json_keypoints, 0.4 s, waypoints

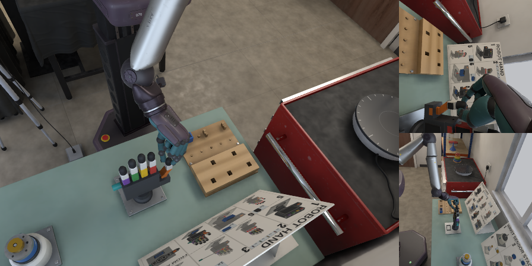R 534 -158 169, 34 -41 -85, 79 61 2, 5, tips 15 32 124, 16 58 125, 7 45 63, -10 43 56, -22 42 51. Base. Camera 816 -347 839, -39 38 -84, 57 81 11
{"arm": {"points": [493.1, -109.5, 271.1, 523.8, -166.0, 169.0, 543.8, -150.6, 169.6], "thumb": [14.8, 31.6, 124.3], "index": [15.8, 58.4, 125.1], "middle": [6.9, 45.3, 63.3], "ring": [-10.3, 43.0, 56.3], "little": [-21.7, 41.6, 51.2]}, "base": [0.0, 0.0, 0.000]}

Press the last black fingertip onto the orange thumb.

{"arm": {"points": [492.8, -109.5, 262.6, 525.6, -164.3, 160.5, 541.4, -152.1, 161.0], "thumb": [18.0, 53.4, 116.4], "index": [19.0, 38.7, 117.3], "middle": [6.9, 45.3, 62.3], "ring": [-10.7, 42.4, 55.9], "little": [-21.2, 41.5, 51.2]}, "base": [0.0, 0.1, 0.000]}
